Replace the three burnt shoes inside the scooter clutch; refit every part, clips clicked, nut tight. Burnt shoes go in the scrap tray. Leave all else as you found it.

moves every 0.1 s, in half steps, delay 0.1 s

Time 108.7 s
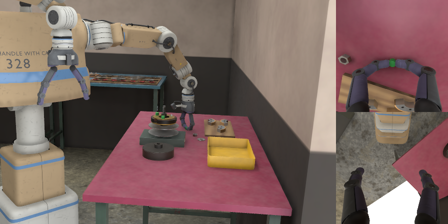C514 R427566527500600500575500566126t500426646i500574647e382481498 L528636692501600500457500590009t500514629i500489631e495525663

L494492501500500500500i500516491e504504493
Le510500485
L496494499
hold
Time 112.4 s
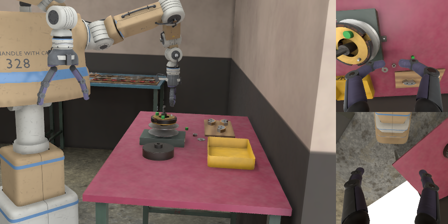C514 R427566527500600500575500566126t500426646i500574647e382481498 L504597661502600501526498596028t500522630i500478631e502494621

L421474407497564503500
L435500428499552504500
L457526454499534504500
L477538478497518503500
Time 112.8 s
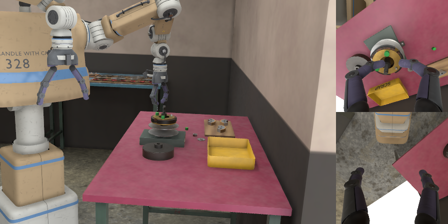C514 R427566527500600500575500566126t500426646i500574647e382481498 L494598649501600501554499584028t500522630i500478631e500492608

L488540493
L494536501
L496532499t500495500i500505500
L496518499
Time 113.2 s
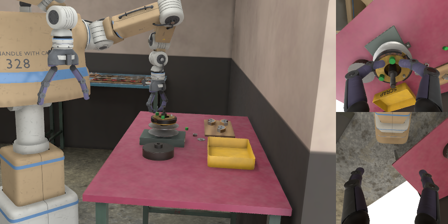C514 R427566527500600500575500566126t500426646i500574647e382481498 L493606648500600500556500583026t500521630i500479631e503498610

Li500505500
Lt500497500i500505500
Li500505500
Lt500497500i500505500
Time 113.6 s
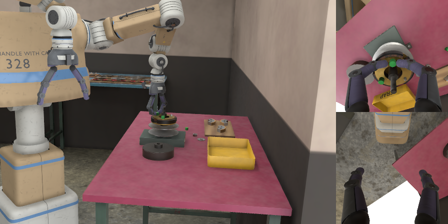C514 R427566527500600500575500566126t500426646i500574647e382481498 L493607648500600500556500583015t500516630i500485631e504499611

Lt500502500i500505500
Li500505500
Lt500493496i500510494
Lt500485491i500520485
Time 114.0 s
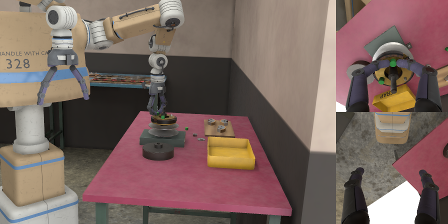C514 R427566527500600500575500566126t500426646i500574647e382481498 L492607648500600500556500583010t500515630i500489630e504499611

Lt500480487i500526478
Lt500482488
Lt500481488i500528478
hold
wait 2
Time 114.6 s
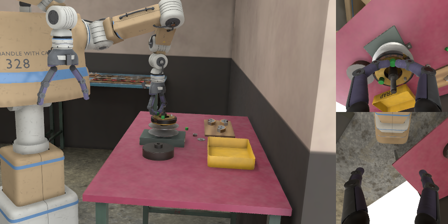C514 R427566527500600500575500566126t500426646i500574647e382481498 L493607648500600500556500583009t500514630i500489631e504499611

hold
L499500502
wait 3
L499492502
L499484502
L497480500
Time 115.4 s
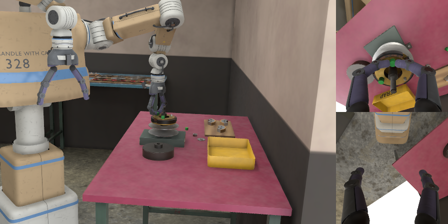C514 R427566527500600500575500566126t500426646i500574647e382481498 L493606648500600500556500583009t500514630i500489631e503498610

L497478500
L497478500
L497478500
hold
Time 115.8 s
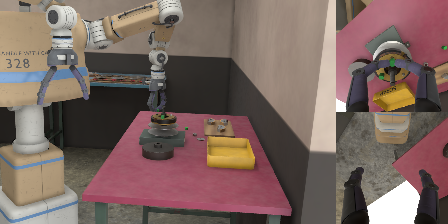C514 R427566527500600500575500566126t500426646i500574647e382481498 L493602648500600500556500583009t500514630i500489631e502495609

hold
L497496500
hold
L497492500t500483488i500527479
L497474500t500485490i500524482
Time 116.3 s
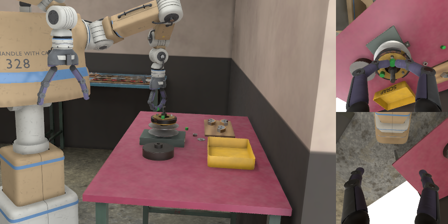C514 R427566527500600500575500566126t500426646i500574647e382481498 L493601648500600500556500583009t500514630i500489631e502495609

L497456500t500487491i500522484
L497456500t500488492i500521486
L500470510t500489493i500519487
L520498555i500518488
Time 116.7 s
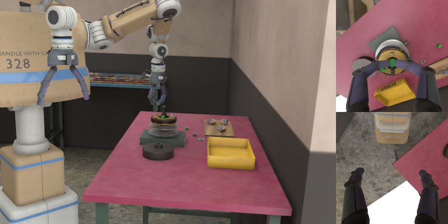C514 R427566527500600500575500566126t500426646i500574647e382481498 L493594648500600500556500583009t500514630i500489631e499489607

L541526601t500490494
L545548612i500517489
L538556596
L532560581
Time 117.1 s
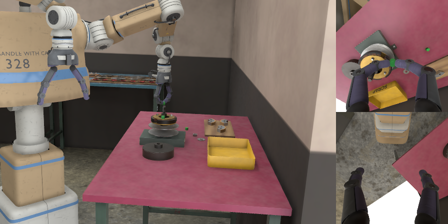C514 R427566527500600500575500566126t500426646i500574647e382481498 L501601667499600499556501583009t500514630i500489631e504498627

L530562577
L529570575
L528576573
L526582566
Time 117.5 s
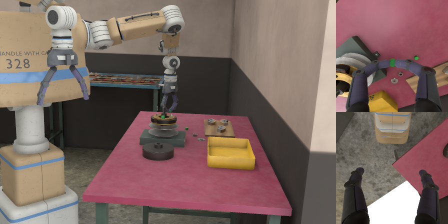C514 R427566527500600500575500566126t500426646i500574647e381481498 L508618684499600499556501583009t500514630i500489631e503510644

L522580555
L514566537
L508546519
L502528504
